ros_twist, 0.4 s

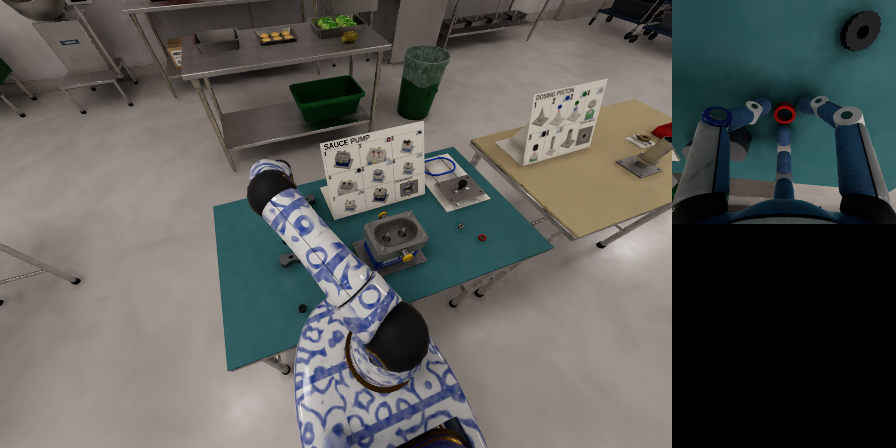R 626 89 15, 1 0 -100, 34 94 0, 36, tips 0 -26 147, 23 13 146, -22 13 147. Base. Head -20 54. Camera 7 126 807, 55 -20 -81, -34 -94 0

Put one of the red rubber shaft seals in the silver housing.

twist: {linear: {x: -0.001, y: 0.000, z: 0.007}, angular: {x: 0.00, y: 0.00, z: 0.00}}
gripper: {position: 0.023}
thumb: {thumb_x: 0.000, thumb_y: 0.019, thumb_z: -0.001}
index: {index_x: -0.014, index_y: -0.007, index_z: 0.001}
middle: {middle_x: 0.018, middle_y: -0.009, middle_z: 0.000}
cmd_vel: {linear: {x: 0.000, y: 0.000}, angular: {z: 0.000}}
head: {pan: 0.00, tilt: 0.00}
